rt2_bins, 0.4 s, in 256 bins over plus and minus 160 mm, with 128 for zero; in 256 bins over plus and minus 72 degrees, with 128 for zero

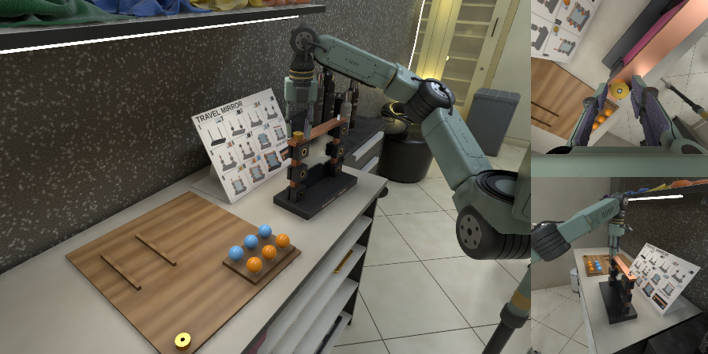R 742 -82 257, -1 0 -100, -80 -59 1, 38. Base. Camera 295 705 625, 50 -71 -50, -81 -59 1

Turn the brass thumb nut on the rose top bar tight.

0 128 128 128 128 128 212 174 128 128 128
